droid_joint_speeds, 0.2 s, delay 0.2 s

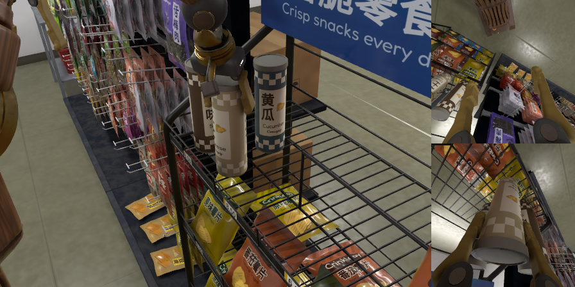R joints 142 1 -24 113 63 -20 -68, 482 -380 164, 33 -4 -94, 13 99 0, 67. L joints 147 -7 40 91 -19 -61 47, 431 -10 284, 0 1 -100, 0 100 1, 100. Torso joints 597. Camera -195 -597 533, 78 29 -55, 31 -95 -7

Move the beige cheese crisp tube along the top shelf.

[0.00, 0.00, 0.00, 0.00, 0.00, 0.00, 0.00, 0.35, 0.00, 0.00, 0.00, 0.00, 0.00, 0.00, 0.00, 0.00, 0.000]
